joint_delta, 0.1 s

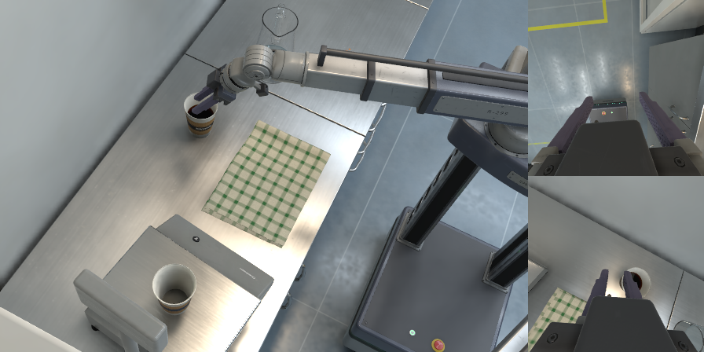R joints 69 109 111 -6 -57 -1, 299 -878 226, 11 -53 -84, -92 -37 11, 26. L joints -24 202 202 0 -90 24, 787 -154 188, 0 0 -100, 0 -100 0, 80. Torso joints 847. Camera 1111 -450 1434, -50 -14 -85, -44 89 11

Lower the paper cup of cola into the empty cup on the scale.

R523503503494494507500
